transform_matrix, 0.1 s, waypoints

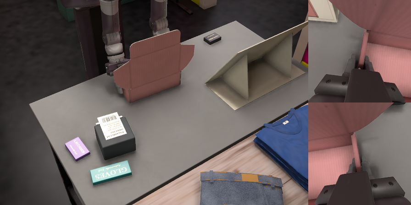R 444 -108 25, 49 -5 -87, 2 -100 7, 16. L 439 131 24, 49 7 -87, 3 -100 -6, 26. Base. Camera 1474 -463 1029, -64 31 -71, 45 90 -1
right matrix: 0.874 0.022 0.486 0.444 0.054 -0.997 -0.051 -0.108 0.483 0.071 -0.873 0.025; gripper: 0.016
left matrix: 0.874 0.027 0.486 0.439 -0.007 -0.998 0.068 0.131 0.486 -0.063 -0.871 0.024; gripper: 0.026
base: 0.000 0.000 0.000

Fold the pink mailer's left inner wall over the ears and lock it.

right matrix: 0.863 0.020 0.504 0.444 0.055 -0.997 -0.053 -0.110 0.502 0.074 -0.862 0.020; gripper: 0.013
left matrix: 0.874 0.025 0.485 0.439 -0.010 -0.998 0.069 0.134 0.485 -0.065 -0.872 0.015
